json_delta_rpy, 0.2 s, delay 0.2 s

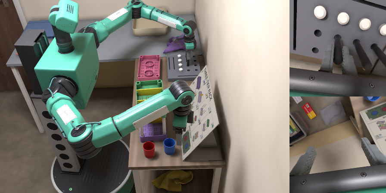R 636 -395 339, -1 0 -100, 6 100 0, 88. L 634 456 99, 0 0 -100, -20 98 0, 15. Base. Camera 677 -1195 1269, -15 72 -67, 99 15 -7

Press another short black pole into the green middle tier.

{"left": {"position": {"x": -0.7, "y": -0.3, "z": 19.8}, "grip": 0.00}}
